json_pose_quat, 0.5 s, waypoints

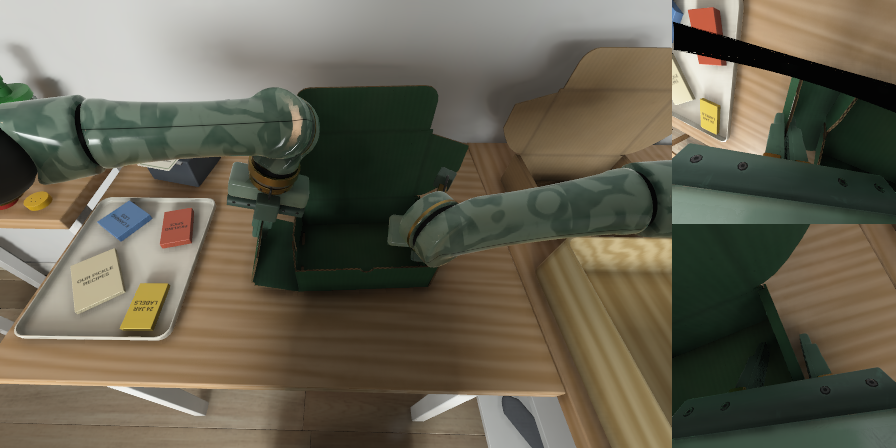R 510 -153 29, 56 -14 -82, -15 -99 6, 42. L 484 129 82, -3 31 -95, 4 -95 -31, 2. Base. Head 0 52. Camera 171 0 491, 62 0 -78, 0 -100 0
{"right": {"position": [0.510, -0.153, 0.029], "rotation": [0.052, 0.951, -0.064, 0.297], "gripper": 0.042}, "left": {"position": [0.484, 0.129, 0.082], "rotation": [0.159, -0.987, -0.024, 0.011], "gripper": 0.002}, "base": [0.000, 0.000, 0.000], "head": [0.000, 0.902]}

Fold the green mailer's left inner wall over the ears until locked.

{"right": {"position": [0.512, -0.154, 0.017], "rotation": [0.050, 0.946, -0.066, 0.313]}, "left": {"position": [0.487, 0.112, 0.118], "rotation": [0.039, -0.999, -0.023, 0.004], "gripper": 0.028}, "head": [-0.002, 0.902]}
